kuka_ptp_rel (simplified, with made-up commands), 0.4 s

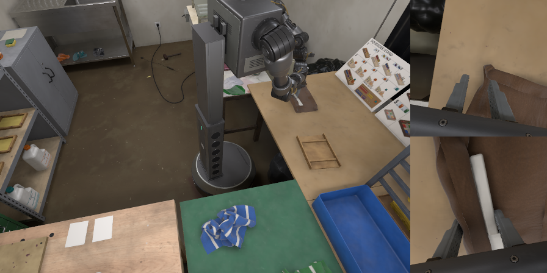R joints 22 -9 -28 66 -23 -92 -23, 488 -30 856, 0 -8 -100, 97 -24 2, 50. L joints 73 5 -117 64 -41 -20 134, 623 66 908, 38 -9 -92, -25 -97 0, 32. Torso joints 945. Base. Camera -466 -912 1864, 21 60 -77, 93 -37 -4

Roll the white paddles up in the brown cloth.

R: GRIP(49.0)
